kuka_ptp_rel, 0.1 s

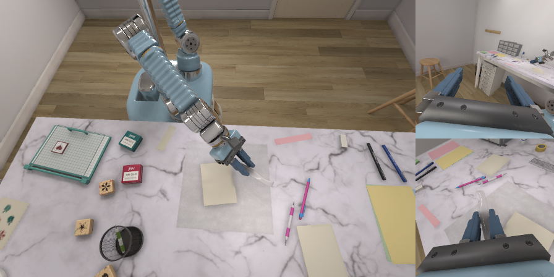R joints 54 -24 5 114 15 27 147, 355 -562 81, 66 -41 -63, -53 -85 -1, 22. L joints 31 -28 -9 118 67 84 77, 343 293 203, 68 -73 -7, -74 -68 -2, 94. Torso joints 244. Camera 270 -743 651, -7 43 -90, 100 7 -4

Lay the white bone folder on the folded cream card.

R: PTP_REL {A1 3.28, A2 -1.29, A3 0.51, A4 1.08, A5 -0.53, A6 -0.91, A7 2.48}
R: GRIP(19.7)
